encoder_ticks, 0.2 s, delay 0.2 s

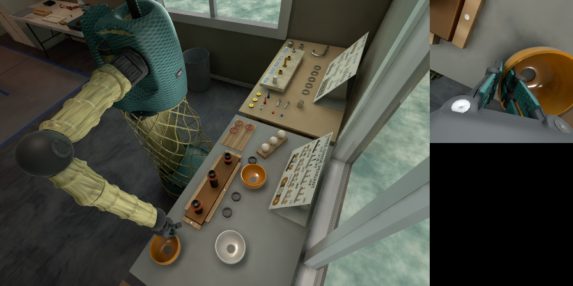R joints 129 60 -19 110 -92 -16 22, 414 -643 55, 0 0 -100, 18 -98 0, 9. Torso joints 832. Base. Camera 828 -752 1144, -33 51 -80, 90 43 -10
3517,2732,1836,3296,996,1870,2293,9,832,0,0,2048

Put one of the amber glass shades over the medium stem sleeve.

3616,2677,1773,3369,1001,1859,2323,0,831,0,0,2048
